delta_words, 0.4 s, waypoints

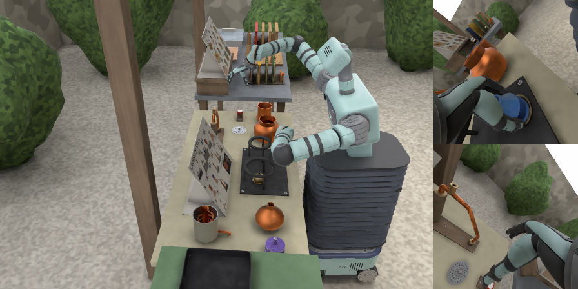R 94 911 1890, 0 100 0, -96 0 27, 81, tips 13 -10 103, 18 89 104, 3 90 105. L 295 1182 1628, -2 100 0, 16 0 -99, 47, tips 13 -5 104, 18 -64 105, 3 -64 105. Base. Camera 1922, -1 57 82, 100 2 0

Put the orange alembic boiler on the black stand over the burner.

R right 0 tipaway 0t500500500i500500500m500500500 L left 1 up 78 open 17t499503500i500488500m500488500
